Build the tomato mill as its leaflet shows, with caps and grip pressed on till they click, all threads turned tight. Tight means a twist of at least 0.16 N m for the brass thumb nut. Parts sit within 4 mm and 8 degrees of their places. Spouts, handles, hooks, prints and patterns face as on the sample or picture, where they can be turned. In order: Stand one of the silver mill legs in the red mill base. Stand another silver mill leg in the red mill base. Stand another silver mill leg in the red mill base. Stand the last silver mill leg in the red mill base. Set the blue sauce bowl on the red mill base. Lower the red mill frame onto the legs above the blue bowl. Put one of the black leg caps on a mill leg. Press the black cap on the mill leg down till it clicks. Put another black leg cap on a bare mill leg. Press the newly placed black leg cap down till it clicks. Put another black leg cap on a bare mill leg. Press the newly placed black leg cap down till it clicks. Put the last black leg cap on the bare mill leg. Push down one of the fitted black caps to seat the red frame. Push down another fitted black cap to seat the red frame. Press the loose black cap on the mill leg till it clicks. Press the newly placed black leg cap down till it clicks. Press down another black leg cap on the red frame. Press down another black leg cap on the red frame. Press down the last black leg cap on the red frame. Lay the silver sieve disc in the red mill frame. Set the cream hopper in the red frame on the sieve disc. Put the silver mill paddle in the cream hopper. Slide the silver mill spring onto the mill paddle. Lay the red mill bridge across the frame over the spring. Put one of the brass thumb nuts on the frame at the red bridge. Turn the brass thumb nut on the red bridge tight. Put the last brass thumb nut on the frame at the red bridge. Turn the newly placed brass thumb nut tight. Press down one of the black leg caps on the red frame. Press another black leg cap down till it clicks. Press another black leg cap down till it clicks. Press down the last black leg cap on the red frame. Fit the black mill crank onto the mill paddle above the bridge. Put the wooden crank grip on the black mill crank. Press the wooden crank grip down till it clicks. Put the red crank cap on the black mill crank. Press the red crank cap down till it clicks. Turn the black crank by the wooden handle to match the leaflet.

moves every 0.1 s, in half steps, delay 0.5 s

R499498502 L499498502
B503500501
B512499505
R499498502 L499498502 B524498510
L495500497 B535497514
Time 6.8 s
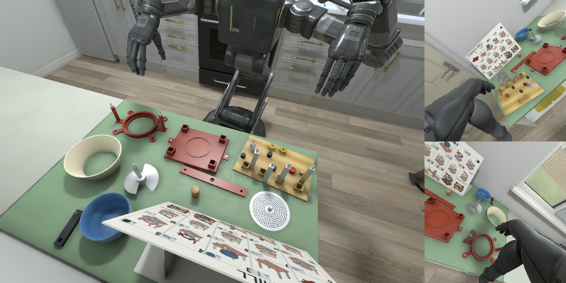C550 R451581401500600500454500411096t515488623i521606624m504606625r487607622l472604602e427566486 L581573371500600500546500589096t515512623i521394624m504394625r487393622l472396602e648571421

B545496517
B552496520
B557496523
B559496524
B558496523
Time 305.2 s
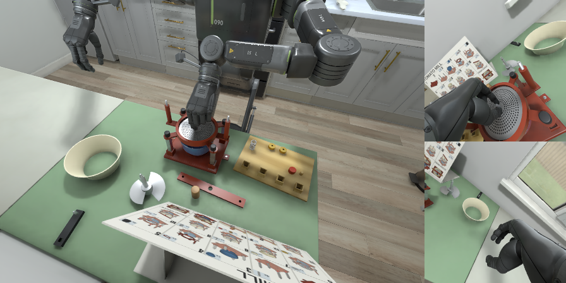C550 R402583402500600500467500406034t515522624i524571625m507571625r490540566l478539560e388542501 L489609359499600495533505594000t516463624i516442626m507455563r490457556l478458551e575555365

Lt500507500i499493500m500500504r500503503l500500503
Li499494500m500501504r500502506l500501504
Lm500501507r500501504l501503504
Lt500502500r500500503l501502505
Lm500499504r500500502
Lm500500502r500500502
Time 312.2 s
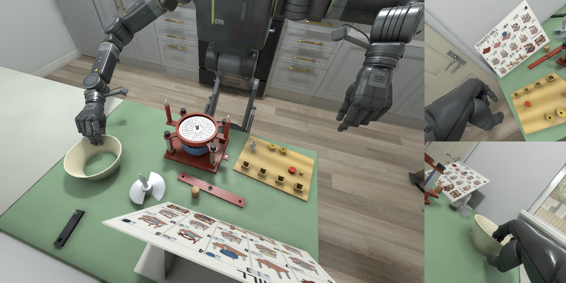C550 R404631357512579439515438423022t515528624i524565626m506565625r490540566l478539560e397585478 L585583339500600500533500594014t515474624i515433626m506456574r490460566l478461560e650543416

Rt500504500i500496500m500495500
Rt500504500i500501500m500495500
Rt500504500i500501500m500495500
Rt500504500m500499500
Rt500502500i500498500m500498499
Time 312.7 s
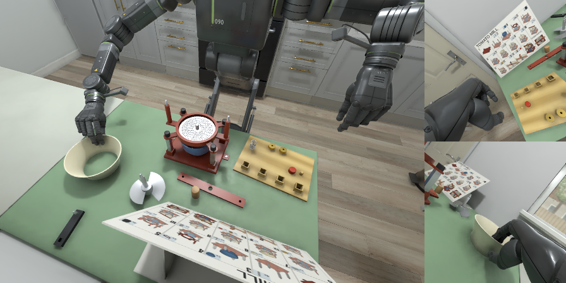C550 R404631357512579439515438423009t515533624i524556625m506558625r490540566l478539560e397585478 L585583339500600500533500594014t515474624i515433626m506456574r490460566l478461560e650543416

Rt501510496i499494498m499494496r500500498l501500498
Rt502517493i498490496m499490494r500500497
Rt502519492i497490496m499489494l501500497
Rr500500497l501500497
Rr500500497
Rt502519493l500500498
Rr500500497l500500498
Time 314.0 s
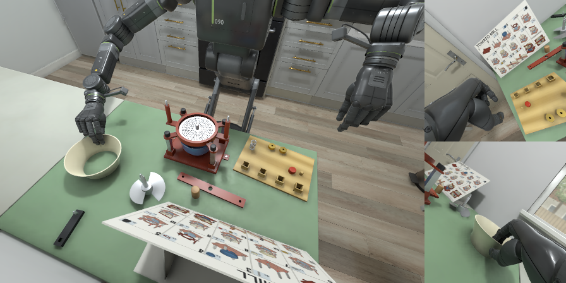C550 R404631357512579440515438423000t515539624i523552625m507552625r490540560l479539554e397585478 L585583339500600500533500594014t515474624i515433626m506456574r490460566l478461560e650543416

R500498500
Rr500502499l500501499
R500496500
R500486500
R500474500
R499466502
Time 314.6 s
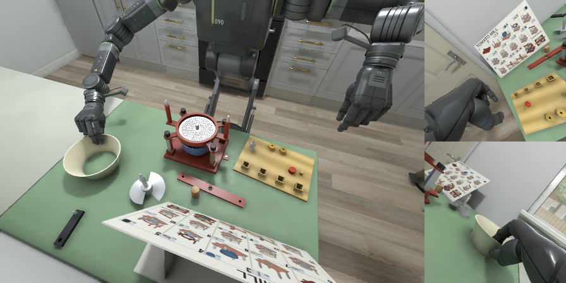C550 R404631357511579439515438423000t515539624i523552625m507552625r490541557l478541552e397585478 L585583339500600500533500594014t515474624i515433626m506456574r490460566l478461560e650543416

R499468502
R499478502
R500488500
R500496500
hold
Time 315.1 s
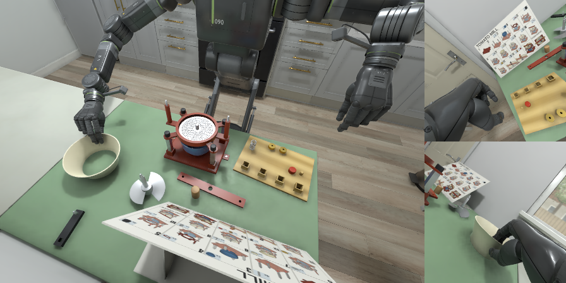C550 R404629357511579439515438423000t515539624i523553625m507552625r490543556l478542551e396583478 L585583339500600500533500594014t515474624i515433626m506456574r490460566l478461560e650543416

hold
R500496500498500499500
R502494501496500500500
R502492501491498499500
R501492503488498497500
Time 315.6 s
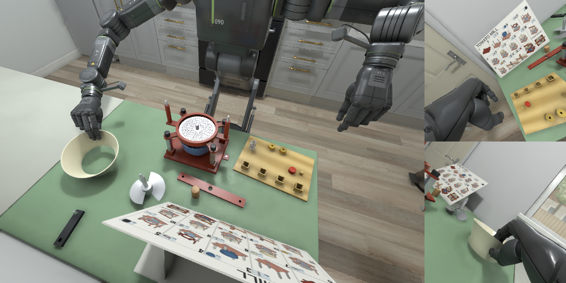C550 R404624357511579439515438423000t515539624i523553625m507553625r490543556l478542551e395579478 L585583339500600500533500594014t515474624i515433626m506456574r490460566l478461560e650543416

R499490502484500495500
R498488503481500496500
R499488502483500497500
R499490502485500498500
R499492502488502497500
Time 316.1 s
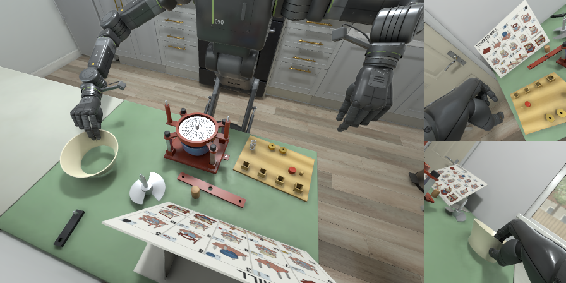C550 R404624357512577438515437424000t515539624i523553625m507553625r490543556l478542551e395581479 L585583339500600500533500594014t515474624i515433626m506456574r490460566l478461560e650543416

hold
R499496502496500500500
hold
hold
hold
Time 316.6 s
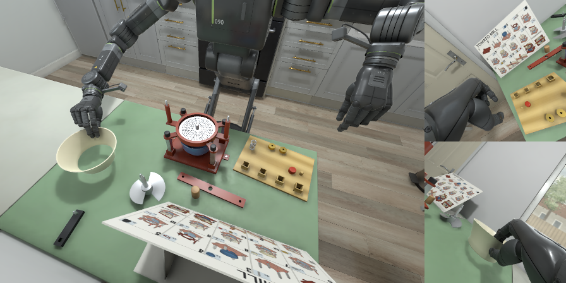C550 R404621357514569429514427433000t515539624i523553625m507553625r490543556l478542551e401590482 L585583339500600500533500594014t515474624i515433626m506456574r490460566l478461560e650543416

R508486502
R519470504500498500500
R537446508500494500500
R548428513498492499500t501518492i499491496m498489494
R559410514498492499500
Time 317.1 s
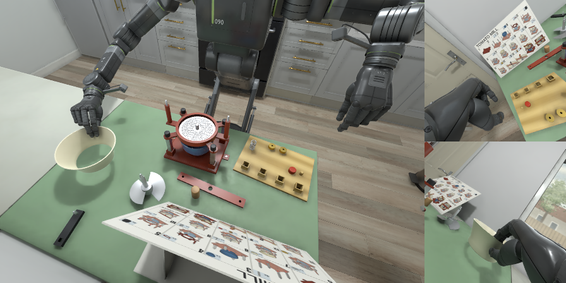C550 R404621357514566426513425435000t515539624i523553625m507553625r490543556l478542551e402592482 L585583339500600500533500594014t515474624i515433626m506456574r490460566l478461560e650543416

R563406515500492500500
R563402515500490500500i498492497
R564402513498490499500
R566404514498490499500
R572408516498490499500
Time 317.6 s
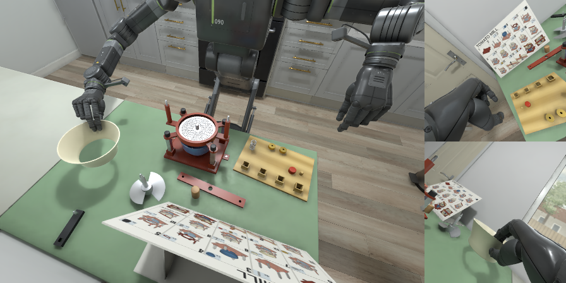C550 R410612359516566427515425436000t515539624i523553625m506553625r490543556l478542551e399587485 L585583339500600500533500594014t515474624i515433626m506456574r490460566l478461560e650543416

R581422521500490500500
R592436522500490500500
R600456523500490500500
R606474522498490499500
R612488523498490499500e501504459
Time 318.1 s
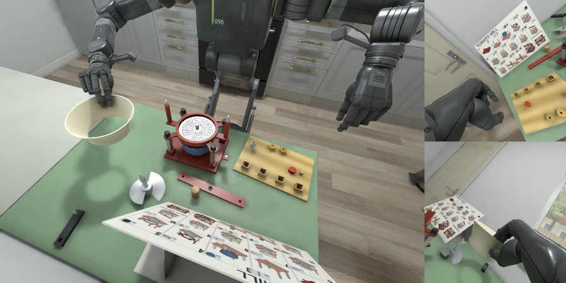C550 R425590362522566428519425437000t514539623i523554625m504552625r490543556l478542551e391570486 L585583339500600500533500594014t515474624i515433626m506456574r490460566l478461560e650543416

R614494524498490499500e504512451
R613498526500490500500e508520444
R610508527500488500500
R598528524500488500500t501517493i498491496m501490495
R580554518498488499500
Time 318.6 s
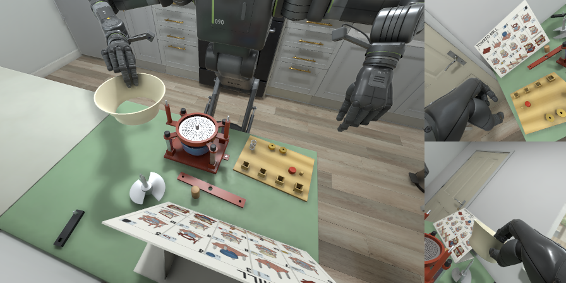C550 R448577367527566430524425438000t514539623i523554625m504552625r490543556l478542551e388559482 L585583339500600500533500594014t515474624i515433626m506456574r490460566l478461560e650543416

R549580511498490499500
R520590505498492499500
R499574502m499488494
R496552502
R497524501500500500500e504510505
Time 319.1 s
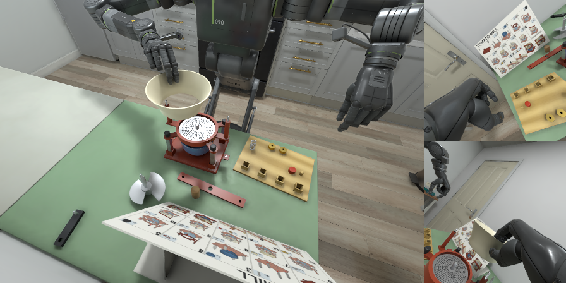C550 R475578373533566433530425441000t514539623i523553625m505552625r490543556l478542551e390565469 L585583339500600500533500594014t515474624i515433626m506456574r490460566l478461560e650543416

Re499498497
hold
hold
R499498502
R499502502498500499500
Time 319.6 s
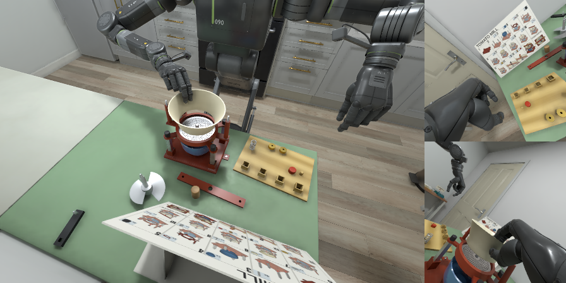C550 R481596375537566434532425443000t514539623i523553625m505553626r490543556l478542551e395580471 L585583339500600500533500594014t515474624i515433626m506456574r490460566l478461560e650543416

R499512502495500497500
R499520502493500496500
R498522503
R498518503
R499516502498500499500
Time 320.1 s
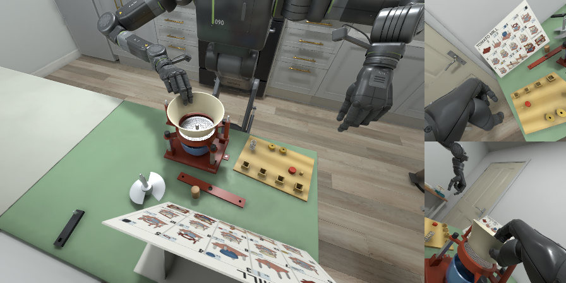C550 R481597375537566434533425443000t514539623i523553625m504552626r490543556l478542551e395580470 L585583339500600500533500594014t515474624i515433626m506456574r490460566l478461560e650543416

R500512500
R498506499
hold
hold
Rt500517493m501489493
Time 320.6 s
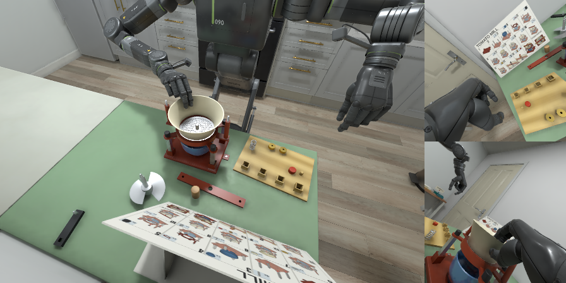C550 R481601375538563433531423445000t514539623i523553625m504552626r490543556l478542551e398586474 L585583339500600500533500594014t515474624i515433626m506456574r490460566l478461560e650543416

Rt500513495i499494498m501491495
Rt500504499i500498500m500497499
Rt500499500i500501500m498500500
Rt500499500i500501500m498501500
Rt500499500i500502500m499502500
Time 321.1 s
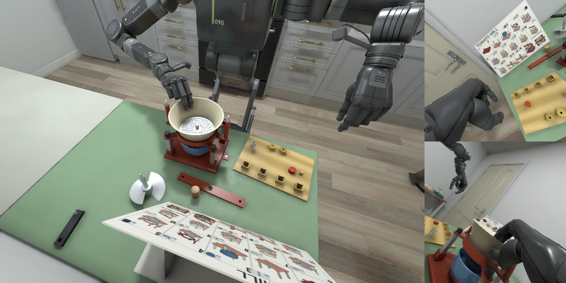C550 R481603375538563432531422445000t514539623i523553625m504552626r490543556l478542551e399588475 L585583339500600500533500594014t515474624i515433626m506456574r490460566l478461560e650543416

Rt500498500i500503500m499503500
Rt500495500i500506500m500508500r500499501l500499501
Rt501493500i500507500m501509499r500499502
Rt501495500m502507499r500498506l501498505
Rt501498500r500499504l501499503
Ri501502500r500497504l501498506
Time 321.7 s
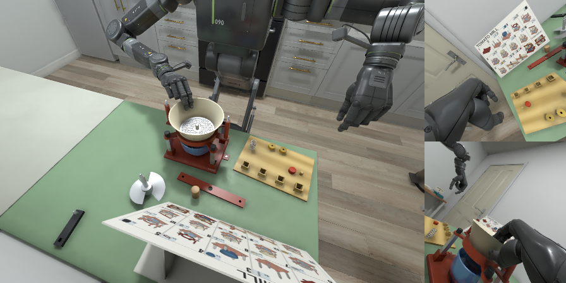C550 R481603375538563432531422445003t514536624i523555625m504554626r490543556l478542551e399588475 L585583339500600500533500594014t515474624i515433626m506456574r490460566l478461560e650543416

R497490505r500499505
R495478509t500500501l500499504
R491464515
R487456518r500500502
R488458516r500500501
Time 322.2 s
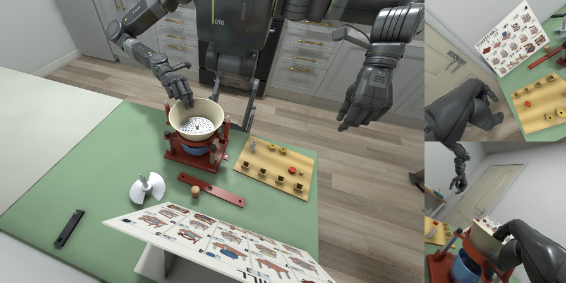C550 R481603375538563432531422445018t515530624i523562625m505563625r490541560l478540554e399588475 L585583339500600500533500594014t515474624i515433626m506456574r490460566l478461560e650543416

R491466511
R496480507
hold
hold
hold
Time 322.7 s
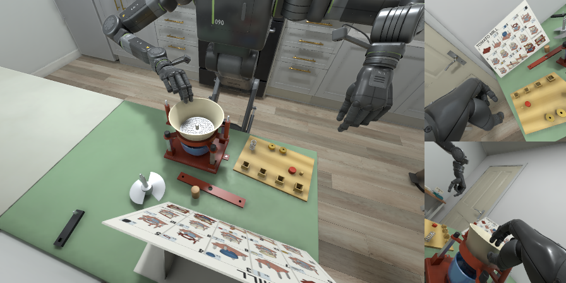C550 R480597377538563432531422445018t515530625i524563625m506564625r490540565l478539559e396583476 L585583339500600500533500594014t515474624i515433626m506456574r490460566l478461560e650543416

Rt500499500i500502501m501499500
Rt500490502i499512503m500493496
Rt500475502i498527502m499482477
Rt500464499i495535498m499480459
Rt500467496i492530495m500488458
Ri494518496m501498476
Ri496507498m501499491
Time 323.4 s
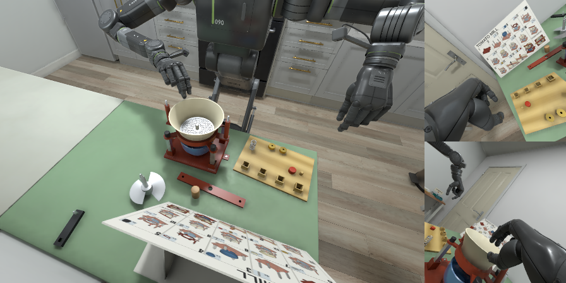C550 R479593379538563432531422445019t515530625i524565626m506563625r490540566l478539559e394579476 L585583339500600500533500594014t515474624i515433626m506456574r490460566l478461560e650543416

Rm501500495
hold
Rm500501497
hold
hold
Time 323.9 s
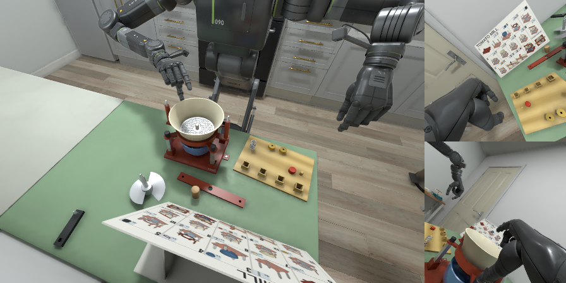C550 R479593379538563432531422445070t515490623i516605624m506543579r490540566l478539559e394579476 L585583339500600500533500594014t515474624i515433626m506456574r490460566l478461560e650543416

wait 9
R495486492503502502500t500504501i499495501
R490470482510506503500t500513502i499488502
R484446465515512507500t500518501i499484501
R478434452520516510500t500515501i500487501e484422430
R472430434525518513500t500512500i500489500e491414418
R466436421529520513500t500512500i500489500e501410412
R462452407532522512500t500514500i500490500e511414408
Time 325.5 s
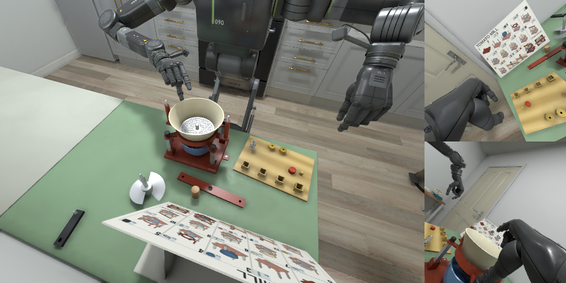C550 R479592379537563432531423445070t515488623i515604624m506543574r490540566l478539559e394578476 L585583339500600500533500594014t515474624i515433626m506456574r490460566l478461560e650543416

R460468399533522511500t500512500i500489500
R457488393534522509500t500509500i500488500
R458502391533522508500t500507500i500494500
R460524396531522507500t500502500i500495500
R463540403532522505500t500503500e550476420
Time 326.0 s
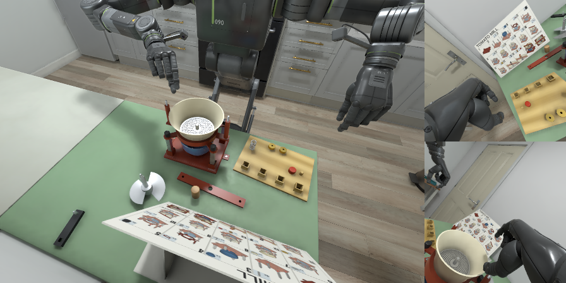C550 R473579366523577441529436429038t515510624i515584626m506543574r490540566l478539559e391560459 L585583339500600500533500594014t515474624i515433626m506456574r490460566l478461560e650543416

R467562415532522505500t501503499i501492499m500500499e554488425
R470578426532522505500t500501500i500498500m500501500e559502428
R475592433531522502500e562518432
R475598436531522500500 L498498503
R477596442528522500500
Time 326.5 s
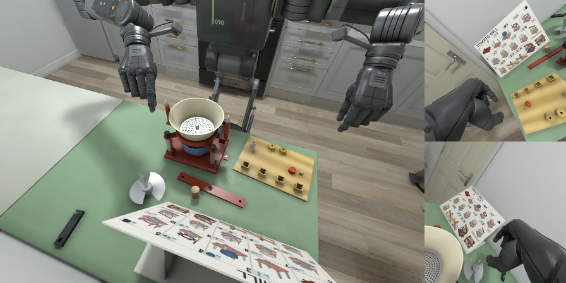C550 R463578341508592461519460410018t515524624i515571626m506543574r490540566l478539559e398547438 L585583339500600500533500594014t515474624i515433626m506456574r490460566l478461560e650543416

R480588448525518501500
R487572467516512500500
R491554483508508498500
R495528497
hold
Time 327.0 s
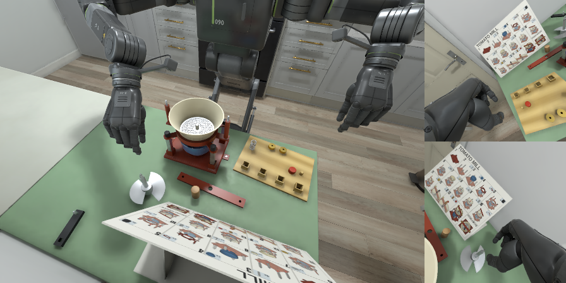C550 R456597323501599487502487401016t515525624i515568626m506544574r490540566l478539559e413547421 L585583339500600500533500594014t515474624i515433626m506456574r490460566l478461560e650543416

hold
hold
hold
hold
hold
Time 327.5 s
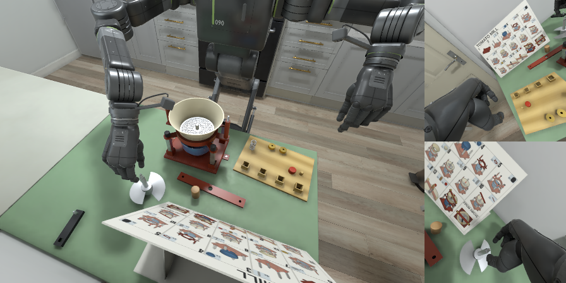C550 R453612316500600500493500400016t515525624i515568626m506544574r490540566l478539559e424554413 L585583338500600500533500594014t515474624i515433626m506456574r490460566l478461560e650543416

R500498504
hold
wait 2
R498510503
R498522503502498501500
R498534503
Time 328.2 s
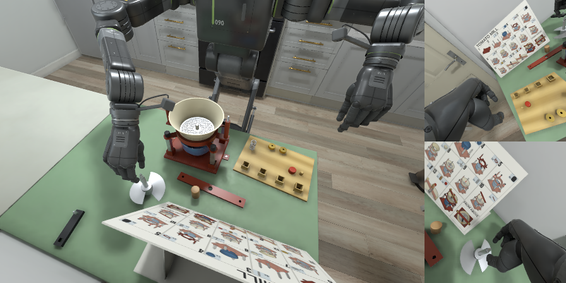C550 R453613316500600500493500400016t515525624i515568626m506544574r490540566l478539559e424554413 L585583339500600500533500594014t515474624i515433626m506456574r490460566l478461560e650543416

R499538502e511514497
R499536502
R499530502
R501518503
hold
hold
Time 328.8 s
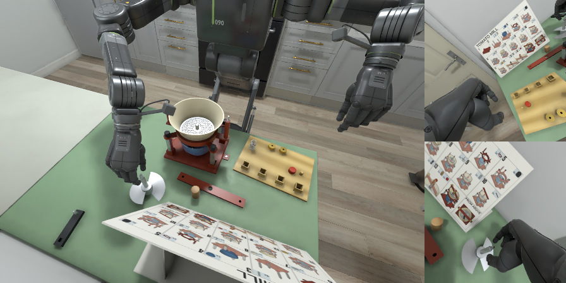C550 R453618316500600501493501400016t515525624i515568626m506544574r490540566l478539559e425556413 L585583339500600500533500594014t515474624i515433626m506456574r490460566l478461560e650543416

hold
Rt500505500i500493500
hold
Rt500505500i500493500
Rt500505500i501493500
Rt500504500i501493500
Rt500505500
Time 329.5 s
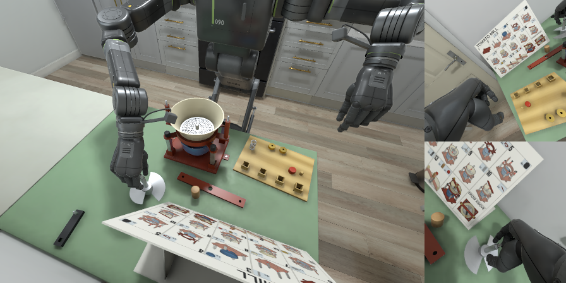C550 R453623316500600501493501400016t515525624i515568626m506544574r490540566l478539559e426559413 L585583339500600500533500594014t515474624i515433626m506456574r490460566l478461560e650543416

Rt500505500i500499499
Rt501508497i502490496m500500499r500500499
Rt501516494i503481493m500500497r500500497l501501498
Rt503522491i505474489
Ri504476490m500500497r500500497l501501497
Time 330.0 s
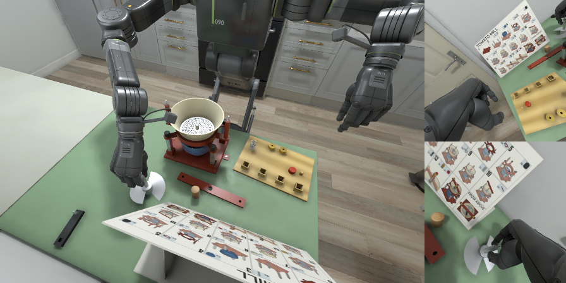C550 R453623316500600501493501400004t515532625i516558626m506544574r490540566l478539559e426559413 L585583339500600500533500594014t515474624i515433626m506456574r490460566l478461560e650543416

Rt503523491m500500497r500500497
Rm500500497l500500498
Rm500500497r500500497l500500498
hold
R499496502i503477489m500500497r500501497l500501498
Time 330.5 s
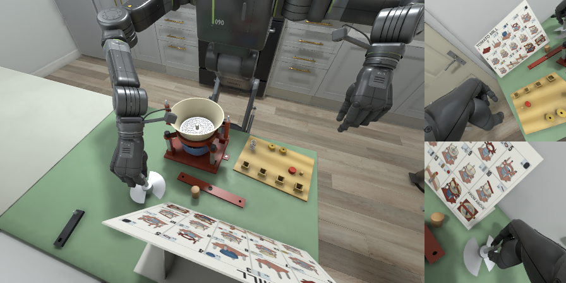C550 R453623316500600501493501400001t515533624i516555626m506544572r490540564l479540558e426559413 L585583339500600500533500594014t515474624i515433626m506456574r490460566l478461560e650543416

R499490502
R499484502t505522491m500500497r500501498l500501498
R499478502
R498478503t505523492m500500497r500501498l500501498
R498482503
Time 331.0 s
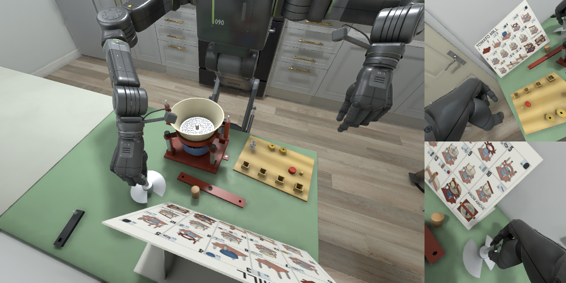C550 R453623316500600501493501400001t514534624i518555626m506544568r490540560l479540554e426559413 L585583339500600500533500594014t515474624i515433626m506456574r490460566l478461560e650543416

hold
Ri504478490m500501499r499501499
hold
hold
R501482503
